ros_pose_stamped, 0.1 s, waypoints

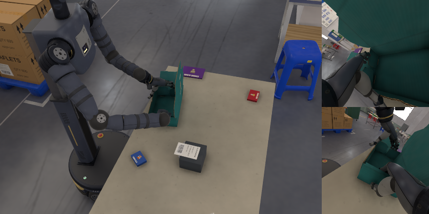R 484 -121 24, -20 13 -97, 3 99 13, 3, tips 17 40 122, 20 58 124, 4 58 124, -12 59 121, -28 59 109. L 473 76 58, 5 2 -100, -86 -51 -5, 96, tips 13 32 109, 22 -134 105, 2 -129 110, -13 -122 112, -29 -118 91. Base. Camera 732 -1205 1264, -15 69 -71, 99 14 -7
right_pose: {position: {x: 0.4836, y: -0.1206, z: 0.0235}, orientation: {x: -0.009, y: -0.993, z: -0.067, w: 0.099}}
right_gripper: {position: 0.0031}
right_thumb: {thumb_x: 0.0174, thumb_y: 0.0401, thumb_z: 0.1219}
right_index: {index_x: 0.0204, index_y: 0.0580, index_z: 0.1241}
right_middle: {middle_x: 0.0045, middle_y: 0.0584, middle_z: 0.1242}
right_ring: {ring_x: -0.0124, ring_y: 0.0587, ring_z: 0.1210}
right_little: {little_x: -0.0284, little_y: 0.0592, little_z: 0.1091}
left_pose: {position: {x: 0.4734, y: 0.0756, z: 0.0575}, orientation: {x: -0.869, y: 0.495, z: -0.018, w: 0.020}}
left_gripper: {position: 0.0960}
left_thumb: {thumb_x: 0.0130, thumb_y: 0.0324, thumb_z: 0.1093}
left_index: {index_x: 0.0219, index_y: -0.1338, index_z: 0.1046}
left_middle: {middle_x: 0.0017, middle_y: -0.1292, middle_z: 0.1101}
left_ring: {ring_x: -0.0126, ring_y: -0.1221, ring_z: 0.1119}
left_little: {little_x: -0.0290, little_y: -0.1184, little_z: 0.0909}
base: {forward: 0.0000, left: 0.0000, turn_left: 0.000}

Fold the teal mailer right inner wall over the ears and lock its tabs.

right_pose: {position: {x: 0.4832, y: -0.1179, z: 0.0269}, orientation: {x: -0.010, y: -0.996, z: -0.071, w: 0.054}}
right_gripper: {position: 0.0001}
right_thumb: {thumb_x: 0.0198, thumb_y: 0.0692, thumb_z: 0.1057}
right_index: {index_x: 0.0204, index_y: 0.0410, index_z: 0.1171}
right_middle: {middle_x: 0.0048, middle_y: 0.0518, middle_z: 0.1216}
right_ring: {ring_x: -0.0121, ring_y: 0.0556, ring_z: 0.1197}
right_little: {little_x: -0.0273, little_y: 0.0568, little_z: 0.1084}
left_pose: {position: {x: 0.4732, y: 0.0778, z: 0.0452}, orientation: {x: -0.871, y: 0.490, z: 0.002, w: 0.004}}
left_thumb: {thumb_x: 0.0149, thumb_y: 0.0294, thumb_z: 0.1116}
left_index: {index_x: 0.0209, index_y: -0.1223, index_z: 0.1125}
left_middle: {middle_x: 0.0036, middle_y: -0.1269, middle_z: 0.1113}
left_little: {little_x: -0.0289, little_y: -0.1187, little_z: 0.0915}
base: {forward: -0.0002, left: 0.0000, turn_left: -0.001}
